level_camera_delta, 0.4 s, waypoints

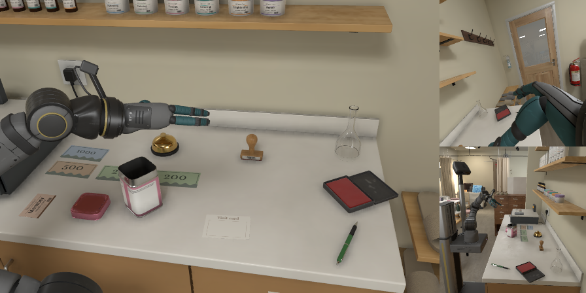R -87 352 645, 40 47 79, 91 -10 -41, 81, tips 12 -15 101, 18 91 103, 4 93 103. Camera 674, -2 55 84, 100 4 0

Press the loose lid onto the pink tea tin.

R402563538467491515500t500499501i500503499m500501500
